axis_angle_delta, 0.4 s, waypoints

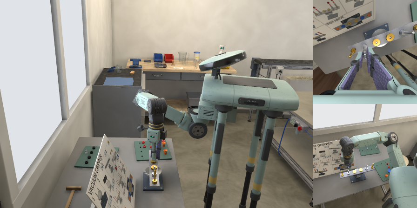R 389 409 204, 0 0 -100, -11 -99 0, 11. Base. Camera 183 1428 860, 19 -91 -36, -98 -21 4

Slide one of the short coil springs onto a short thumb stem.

position: -0.3 0.3 -0.1; rotation: 0.93 0.34 0.15 0.3; gripper: 0.0
base: 0.0 0.0 0.0
